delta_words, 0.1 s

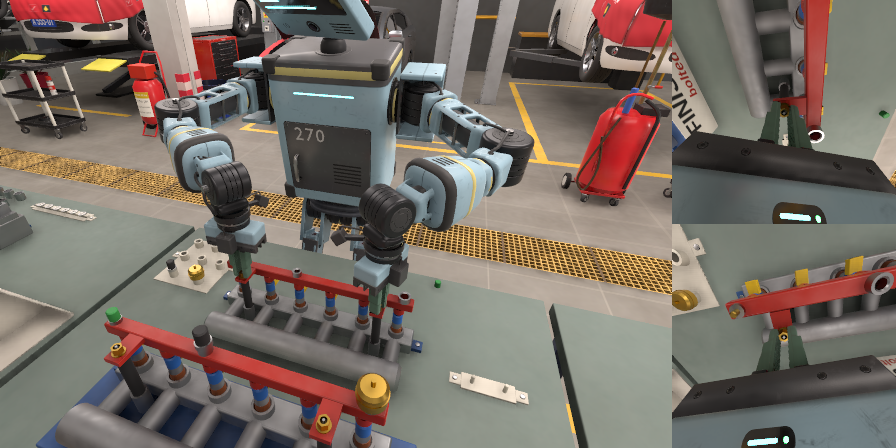R -202 490 584, -1 100 0, 96 1 -30, 12. L 82 491 485, 0 100 -1, 62 1 79, 12. Base. Camera 1486, 0 54 84, 100 0 0

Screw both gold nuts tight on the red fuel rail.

R down 1 near 1 cw 27 close 12 L left 1 away 1 cw 28 close 12 B500500500
